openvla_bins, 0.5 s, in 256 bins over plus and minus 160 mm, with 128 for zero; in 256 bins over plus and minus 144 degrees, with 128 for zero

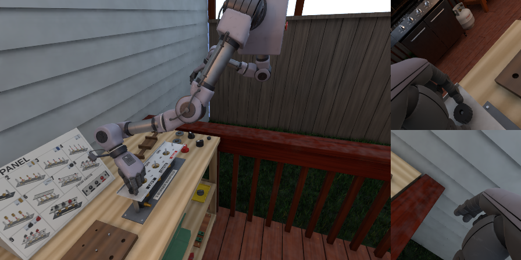R 28 -323 1386, 5 87 49, -93 -14 33, 96, tips 15 -12 123, 26 105 124, 5 106 125, -16 106 122, -40 102 103. L -234 221 762, 4 87 49, -80 -27 54, 18, tips 15 -23 124, 22 -69 126, 5 -43 74, -11 -40 66, -27 -38 59. Base. Camera 686, -4 -87 -49

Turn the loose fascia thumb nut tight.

128 128 128 128 128 128 255 128 128 128 128 128 128 128 128 128 128 128 128 128 128 128 128 128 128 128 128 128 25 128 124 128 127 134 128 128 128 128 128 128 128 128 128 128 128 128 128
